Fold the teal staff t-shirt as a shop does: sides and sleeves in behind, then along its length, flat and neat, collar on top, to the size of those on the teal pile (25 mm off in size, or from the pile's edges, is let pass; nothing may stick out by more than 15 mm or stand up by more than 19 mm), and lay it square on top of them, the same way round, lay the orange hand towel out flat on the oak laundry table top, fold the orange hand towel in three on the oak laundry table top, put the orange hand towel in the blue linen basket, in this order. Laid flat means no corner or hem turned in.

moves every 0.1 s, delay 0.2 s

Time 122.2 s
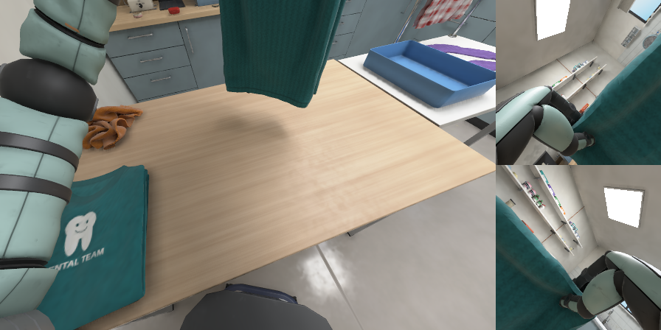C554 R535497364527570566526429565002t516522604i518538604m503536605e570489265 L491497382527571565473571435003t511479604i518464603m503463605e428529303 E509536

B496497521
B495495531
R499497497500500500500 B493494541
B491492550
B490491557
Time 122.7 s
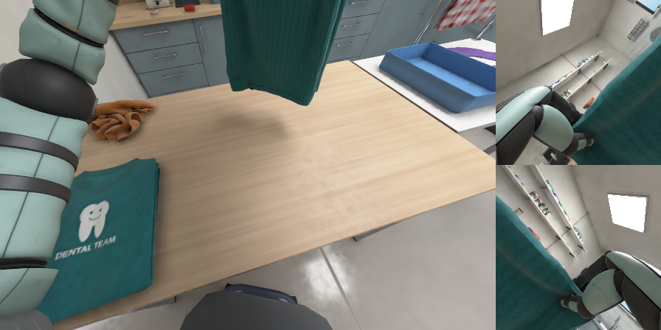C554 R535497364527570566526429565002t516522604i518538604m503536605e571489264 L490497382527571565473571435003t511479604i518464603m503463605e429529304 E509536

B489490564
B488489570
B488489574
B487488576
B487488576
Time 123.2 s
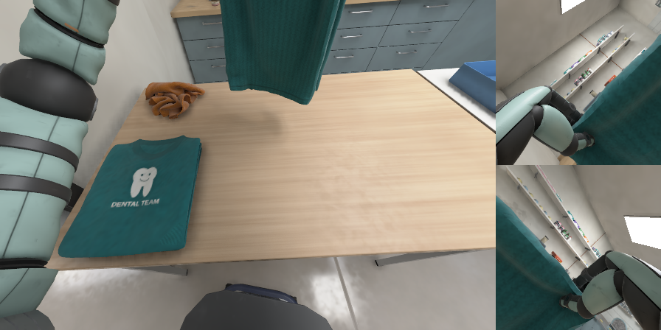C554 R535497364527571566526429565002t516523604i518538604m503536605e572489264 L490497382527571565473571435003t511479604i518464603m503463605e430529305 E509536

B487488575
B488489573
B488489570
B489490564
B490491557
